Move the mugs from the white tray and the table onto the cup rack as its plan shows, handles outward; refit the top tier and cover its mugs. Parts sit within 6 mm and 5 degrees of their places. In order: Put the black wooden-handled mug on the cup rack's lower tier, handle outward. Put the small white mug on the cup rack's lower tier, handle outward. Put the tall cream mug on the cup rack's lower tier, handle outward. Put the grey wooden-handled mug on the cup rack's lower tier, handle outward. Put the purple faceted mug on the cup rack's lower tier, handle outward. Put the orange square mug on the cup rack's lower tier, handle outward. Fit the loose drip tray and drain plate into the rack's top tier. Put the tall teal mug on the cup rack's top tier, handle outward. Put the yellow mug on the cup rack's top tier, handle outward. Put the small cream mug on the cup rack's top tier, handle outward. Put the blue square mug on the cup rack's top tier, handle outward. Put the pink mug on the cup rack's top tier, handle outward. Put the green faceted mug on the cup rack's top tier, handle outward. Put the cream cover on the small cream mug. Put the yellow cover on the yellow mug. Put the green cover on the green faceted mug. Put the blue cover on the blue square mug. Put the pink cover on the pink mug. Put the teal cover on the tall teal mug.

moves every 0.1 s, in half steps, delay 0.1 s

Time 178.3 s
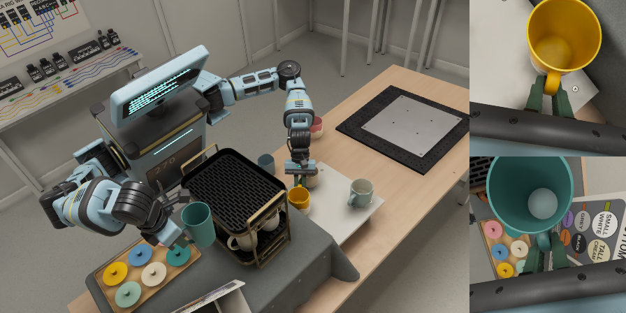C544 R434681369520597517567499426012e360659389 L516763465491587451402500518014e519697567

L500400500
L500392497500502500500
L501386493500506500500e500464494
L502384483500516500500e503458479
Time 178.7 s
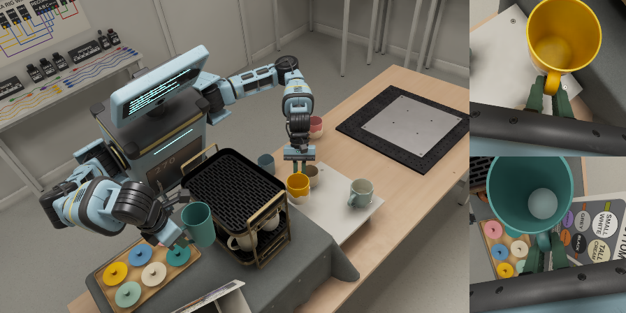C544 R434681369520597517567499426012e360659389 L517744465491587451402500518014e519693569

L502384473500524500500
L505380461500534500500
L504380456499540502500
L505378451500544503500
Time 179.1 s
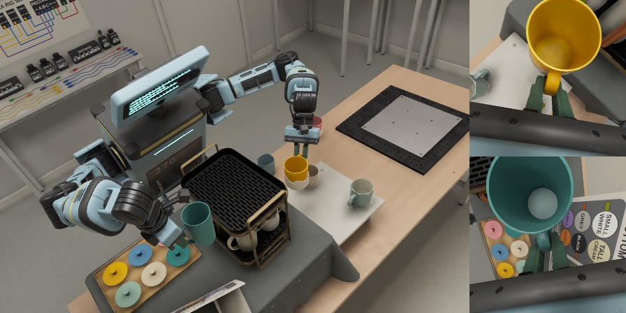C544 R434681369520597517567499426012e360659389 L517719460482587453406500535014e520684561

L505380451500544500500e494444401
L503394457500540500500e485446407
L502408464500534500500
L503436476500524500500
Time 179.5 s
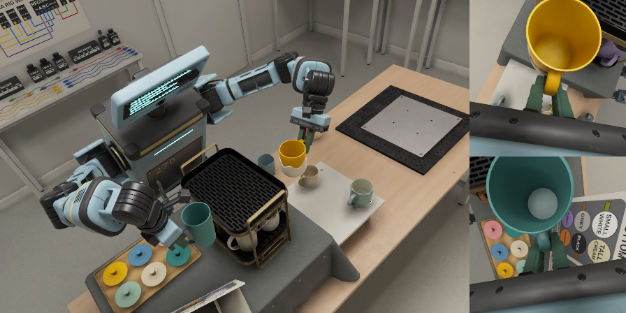C544 R434681369520597517567499426012e360659389 L518693450467586462423499564014e519673540

L503462484500514500500
L504484493
L501494498
hold
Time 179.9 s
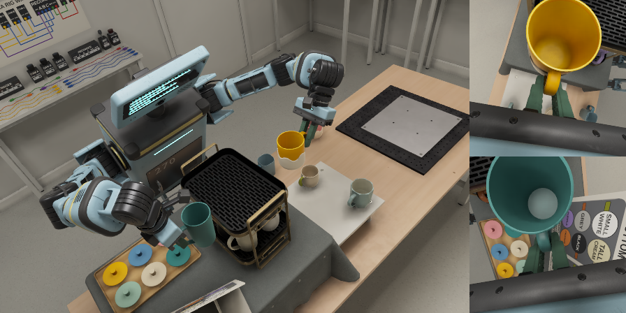C544 R434681369520597517567499426012e360659389 L519683446463587467432499573014e516669530

hold
R506498505 L495500493
R512498513501500498500 L486500485498502499500
R524498524 L474500475
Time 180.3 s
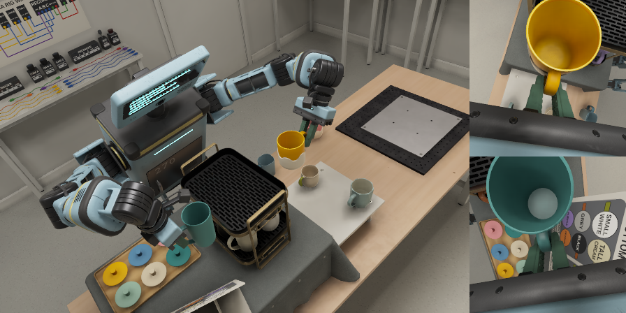C544 R435681369520597517567499426012e360659389 L518683446463587466431499573014e516669529

R535496533 L464500466
R544496538498498499500 L456500459499500502500
R548498542e531488516 L453500456
R550500544 L452500455
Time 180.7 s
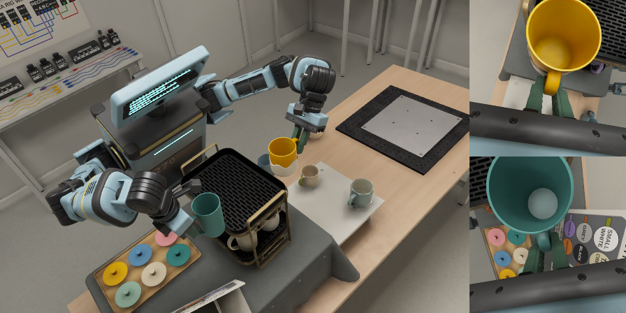C544 R442680376520596517568499427012e365658391 L511683438463586466432500573014e514668525

R548500545 L449498455
R545502542 L450500456e484488470
R541506536 L456506462
R530514526 L467512471
